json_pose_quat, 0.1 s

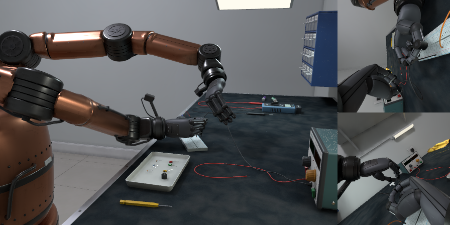R 642 165 66, 65 76 0, 76 -65 6, 0, tips 15 33 90, 17 42 91, 6 38 52, -8 36 47. L 709 124 86, 59 -22 -78, 25 97 -8, 4, tips 13 -31 104, 18 -48 105, 3 -48 105, -11 -48 102. Camera 789 -686 301, -28 93 -24, 96 28 -1
{"right": {"position": [0.642, 0.165, 0.066], "rotation": [0.275, -0.631, -0.315, -0.653], "gripper": 0.000, "thumb": [0.015, 0.033, 0.090], "index": [0.017, 0.042, 0.091], "middle": [0.006, 0.038, 0.052], "ring": [-0.008, 0.036, 0.047]}, "left": {"position": [0.709, 0.124, 0.086], "rotation": [0.324, 0.106, 0.937, -0.078], "gripper": 0.004, "thumb": [0.013, -0.031, 0.104], "index": [0.018, -0.048, 0.105], "middle": [0.003, -0.048, 0.105], "ring": [-0.011, -0.048, 0.102]}}

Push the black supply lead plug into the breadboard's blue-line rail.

{"right": {"position": [0.643, 0.164, 0.065], "thumb": [0.017, 0.040, 0.086], "index": [0.018, 0.035, 0.086], "middle": [0.006, 0.038, 0.053]}, "left": {"gripper": 0.005, "thumb": [0.013, -0.030, 0.104], "ring": [-0.011, -0.049, 0.102]}}
